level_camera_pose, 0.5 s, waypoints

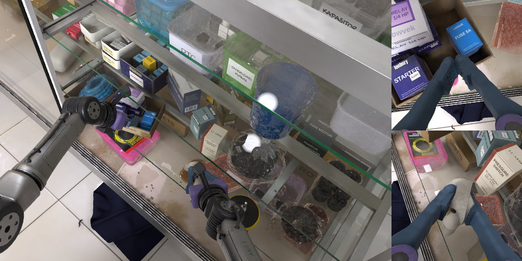R 69 821 435, -24 53 81, 96 1 29, 3. L -115 845 608, 47 76 45, 81 -16 -57, 0. Camera 906, 7 82 57, 100 -8 0
R517705359476553581596501529003 L471711402547576545581484443000

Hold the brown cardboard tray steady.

R517705363476553581596500528000 L472713403546576545581484443000
